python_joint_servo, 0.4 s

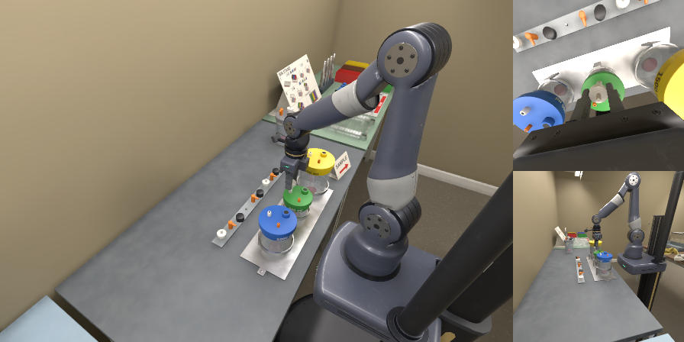R joints 17 17 114 0 49 -18, 359 -94 1029, 0 0 -100, 1 -100 0, 30. Torso joints 582. Base. Camera 114 561 1636, 39 -67 -63, -86 -52 2
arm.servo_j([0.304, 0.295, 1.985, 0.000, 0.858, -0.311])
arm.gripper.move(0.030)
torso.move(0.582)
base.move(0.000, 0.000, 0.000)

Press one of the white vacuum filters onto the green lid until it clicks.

arm.servo_j([0.306, 0.310, 1.999, -0.007, 0.822, -0.309])
arm.gripper.move(0.020)
